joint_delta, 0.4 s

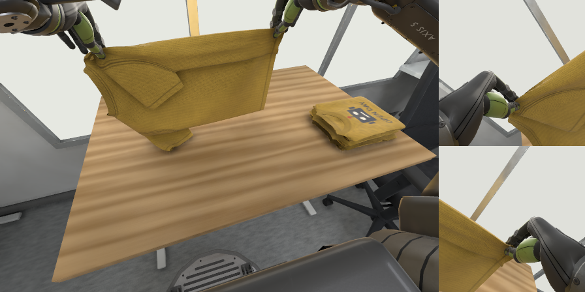R joints 116 65 -83 109 -116 67 -133, 548 -289 305, 49 1 -87, 87 3 49, 0, tips 16 40 125, 21 53 126, 6 51 125, -13 47 121, -27 49 109. L joints 115 40 -81 113 53 -88 72, 531 126 304, 49 3 -87, -87 -2 -49, 0, tips 16 -37 125, 21 -53 126, 7 -52 127, -13 -47 122, -28 -49 109. Torso joints 251. Base. Head -15 49. Camera 97 -21 437, 63 -17 -76, -25 -97 0

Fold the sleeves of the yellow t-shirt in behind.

R442468481442448432505500t505539478i498476489m499490495r500500500l500501500 L442486475445434563491499t504460479i498524489m497512493r500499500l500499500
